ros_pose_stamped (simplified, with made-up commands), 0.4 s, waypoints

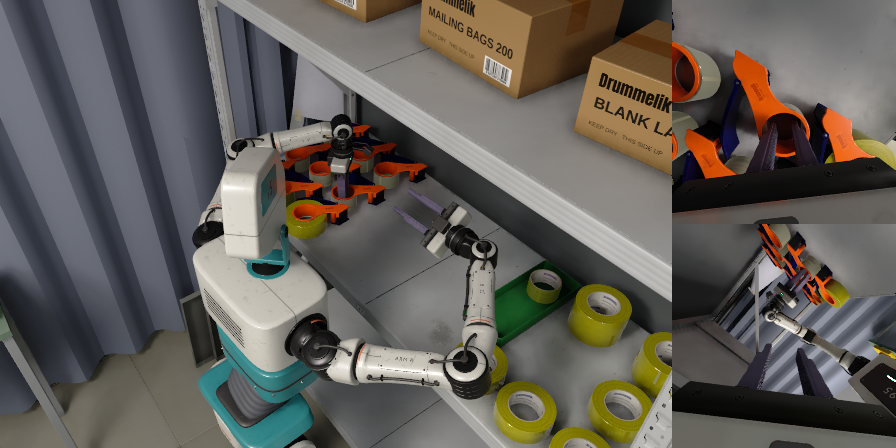R 451 -64 282, 0 100 0, -82 0 -57, 46. L 540 300 34, 0 0 -100, -78 -62 0, 26. Base. Camera -441 -936 1301, 46 60 -66, 78 -63 -3
right_pose: {position: {x: 0.4511, y: -0.0639, z: 0.2816}, orientation: {x: -0.626, y: 0.326, z: 0.327, w: 0.628}}
right_gripper: {position: 0.0456}
left_pose: {position: {x: 0.5397, y: 0.3003, z: 0.0343}, orientation: {x: -0.901, y: 0.434, z: 0.001, w: 0.001}}
left_gripper: {position: 0.0259}
base: {forward: 0.0000, left: 0.0000, turn_left: 0.000}

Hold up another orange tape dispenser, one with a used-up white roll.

left_pose: {position: {x: 0.5396, y: 0.3001, z: 0.0350}, orientation: {x: -0.901, y: 0.433, z: 0.001, w: 0.001}}
left_gripper: {position: 0.0581}
base: {forward: 0.0000, left: 0.0001, turn_left: 0.000}
